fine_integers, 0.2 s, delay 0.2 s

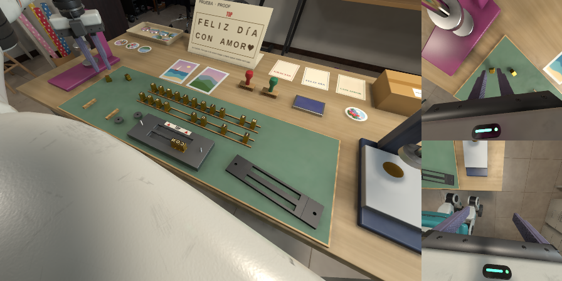R 270 -336 1039, 0 0 -100, 0 -100 0, 128. L 394 724 828, 0 0 -100, 84 -55 0, 30. Base. Head 35 53. Camera 131 43 1175, 49 35 -80, 58 -82 0
27010,-33631,103907,-31409,0,-4,12800,39430,72393,82824,27622,14886,19,3009,0,0,0,6126,9245

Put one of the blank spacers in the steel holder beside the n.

27022,-33589,103905,-31412,0,1,12800,39452,72446,80740,27690,14774,23,3009,-8,1,1,6120,9242
